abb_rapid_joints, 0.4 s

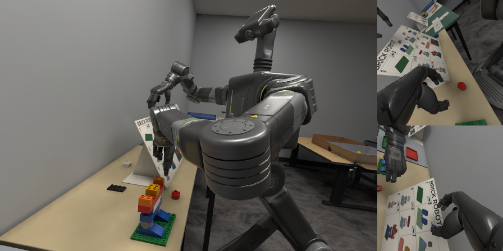R joints 81 69 -56 133 83 -80 27, 372 -215 306, 5 -8 -100, 81 58 0, 49, tips 15 14 125, 24 79 125, 6 78 125, -10 40 66, -21 39 59. L joints 68 44 -79 120 87 -59 -25, 327 48 123, -1 1 -100, 9 100 1, 49, tips 15 -15 124, 23 -79 125, 6 -78 125, -10 -40 66, -21 -39 60. Torso joints 305. Base. Camera 362 688 390, -15 -98 -16, -99 13 10
T_ROB_R: MoveAbsJ [81.4,68.6,-55.6,133.3,82.7,-80.1,26.5], vmax, fine, tool0;
T_ROB_R: g_MoveTo 49.1;
T_ROB_R: Set_thumb [15.2,14.5,124.7];
T_ROB_R: Set_index [23.7,78.6,125.2];
T_ROB_R: Set_middle [5.9,78.4,125.2];
T_ROB_R: Set_ring [-10.3,39.9,65.8];
T_ROB_R: Set_little [-21.1,39.1,59.3];
T_ROB_L: MoveAbsJ [68.3,43.8,-79.5,119.8,87.2,-59.3,-24.7], vmax, fine, tool0;
T_ROB_L: g_MoveTo 48.7;
T_ROB_L: Set_thumb [15.0,-14.8,124.0];
T_ROB_L: Set_index [23.4,-78.6,125.1];
T_ROB_L: Set_middle [6.2,-78.4,124.8];
T_ROB_L: Set_ring [-9.5,-40.1,65.7];
T_ROB_L: Set_little [-21.2,-39.2,59.8];
Set_torso [305.5];
Set_base [0.0,0.0,0.0];

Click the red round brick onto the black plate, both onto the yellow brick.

T_ROB_R: MoveAbsJ [79.5,86.4,-51.6,125.1,95.7,-75.7,13.0], vmax, fine, tool0;
T_ROB_R: g_MoveTo 49.2;
T_ROB_R: Set_thumb [15.3,14.5,124.7];
T_ROB_R: Set_index [23.8,78.1,125.3];
T_ROB_R: Set_ring [-10.4,39.8,65.8];
T_ROB_R: Set_little [-20.7,39.1,59.3];
T_ROB_L: MoveAbsJ [61.1,40.3,-85.5,118.0,81.4,-55.1,-33.1], vmax, fine, tool0;
T_ROB_L: g_MoveTo 48.6;
T_ROB_L: Set_thumb [15.1,-14.8,124.1];
T_ROB_L: Set_index [23.4,-79.3,125.0];
T_ROB_L: Set_middle [6.2,-78.3,124.8];
T_ROB_L: Set_ring [-9.5,-40.0,64.9];
T_ROB_L: Set_little [-20.7,-38.6,59.2];
Set_base [0.1,0.2,0.0];
